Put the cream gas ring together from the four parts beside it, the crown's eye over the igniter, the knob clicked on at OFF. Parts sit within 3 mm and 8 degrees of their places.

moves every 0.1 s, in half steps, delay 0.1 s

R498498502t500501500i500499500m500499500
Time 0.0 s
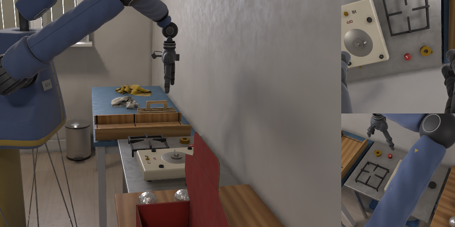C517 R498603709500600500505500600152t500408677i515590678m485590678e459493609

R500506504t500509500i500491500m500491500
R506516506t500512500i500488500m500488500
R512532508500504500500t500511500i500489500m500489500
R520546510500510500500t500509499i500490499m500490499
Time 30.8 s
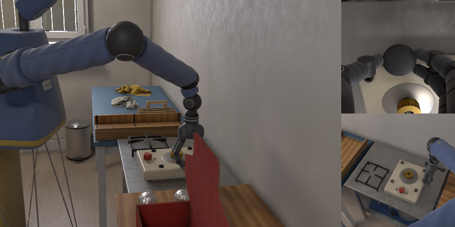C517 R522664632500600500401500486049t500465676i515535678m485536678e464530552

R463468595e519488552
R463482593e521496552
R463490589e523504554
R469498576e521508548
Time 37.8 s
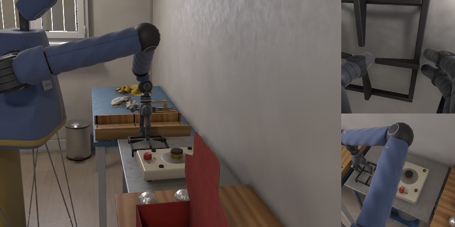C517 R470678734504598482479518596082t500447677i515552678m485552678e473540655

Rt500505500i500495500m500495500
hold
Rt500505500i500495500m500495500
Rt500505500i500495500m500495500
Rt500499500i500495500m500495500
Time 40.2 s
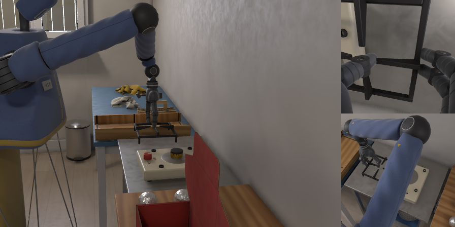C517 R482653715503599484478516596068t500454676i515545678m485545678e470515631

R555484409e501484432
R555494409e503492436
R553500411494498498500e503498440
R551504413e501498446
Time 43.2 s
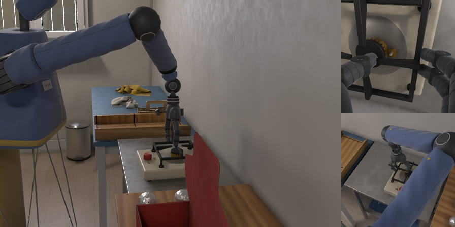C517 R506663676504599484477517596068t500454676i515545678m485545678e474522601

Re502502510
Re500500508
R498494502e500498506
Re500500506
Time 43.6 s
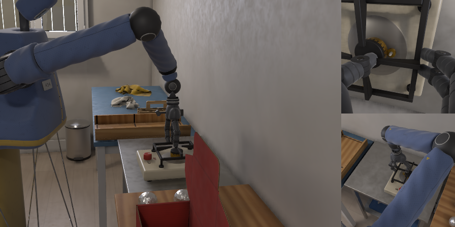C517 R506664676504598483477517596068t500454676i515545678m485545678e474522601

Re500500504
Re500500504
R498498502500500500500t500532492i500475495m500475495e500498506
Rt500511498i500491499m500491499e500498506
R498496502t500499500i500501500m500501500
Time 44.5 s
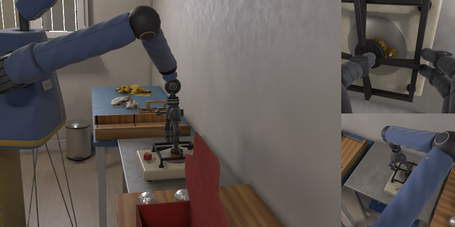C517 R506663676504599483477517596074t500451676i515548678m485548678e474521601

R496456502t500488500i500512500m500512500
R494442504t500491500i500509500m500509500
R486426504
R476414502e474446490
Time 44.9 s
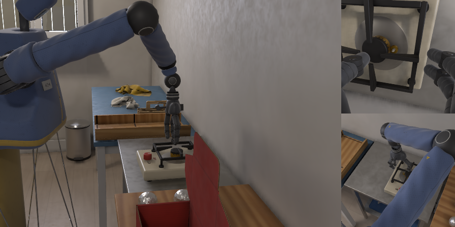C517 R505654676504599483476517596097t500439676i515559678m485559678e471514599

R468408504e468440490
R466412503e470446490
R466426505e474458490
R472442504
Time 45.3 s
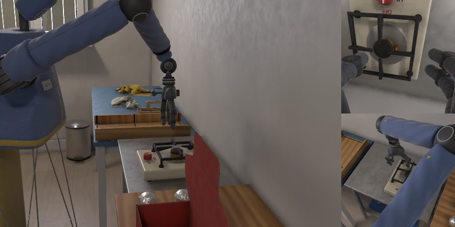C517 R499636676505599483476517596098t500439676i515559678m485559678e464502597

R476462504
R482474502
R488488502
hold
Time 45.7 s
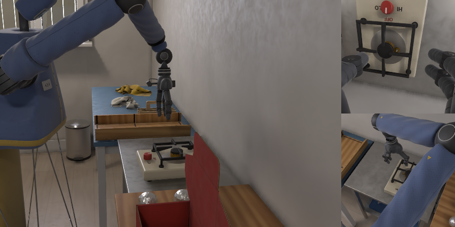C517 R495629676504599483477517596098t500439676i515559678m485559678e462498595

hold
hold
hold
hold
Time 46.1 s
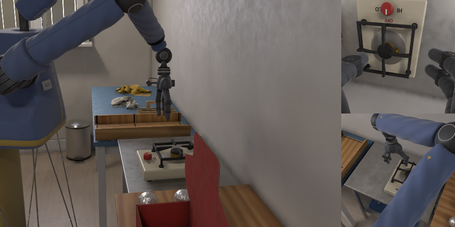C517 R495629676504598483477517596098t500439676i515559678m485559678e462498596

hold
hold
hold
hold
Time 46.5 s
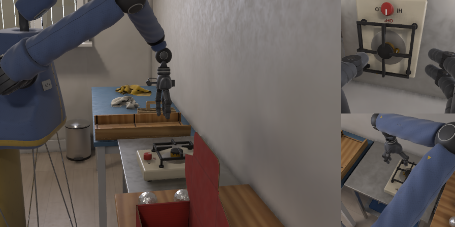C517 R495629676504598483476517596098t500439676i515559678m485559678e462498596

hold
hold
hold
hold
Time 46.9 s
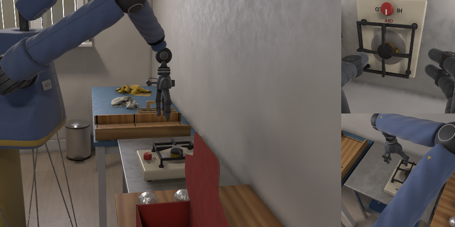C517 R495629676504598483476517596098t500439676i515559678m485559678e462498596

done
